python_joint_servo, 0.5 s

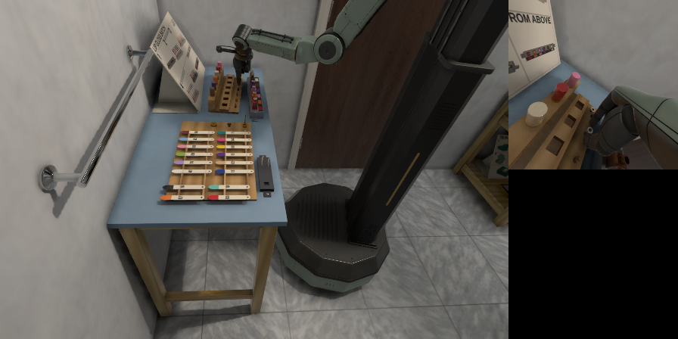R joints 19 17 71 -34 -73 69, 588 -276 802, 0 0 -100, 15 -99 0, 8, tips 19 37 149, 21 76 150, 8 52 90, -14 49 79. Torso joints 740. Base. Camera 328 937 1415, 9 -71 -69, -98 -18 6
arm.servo_j([0.324, 0.301, 1.247, -0.592, -1.273, 1.196])
arm.gripper.move(0.008)
arm.move_thumb(0.019, 0.037, 0.149)
arm.move_index(0.021, 0.076, 0.150)
arm.move_middle(0.008, 0.052, 0.090)
arm.move_ring(-0.014, 0.049, 0.079)
torso.move(0.740)
base.move(0.000, 0.000, 0.000)

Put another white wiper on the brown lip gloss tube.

arm.servo_j([0.325, 0.300, 1.246, -0.592, -1.270, 1.197])
arm.gripper.move(0.003)
arm.move_thumb(0.019, 0.039, 0.149)
arm.move_index(0.022, 0.071, 0.151)
arm.move_middle(0.008, 0.053, 0.090)
arm.move_ring(-0.014, 0.049, 0.080)
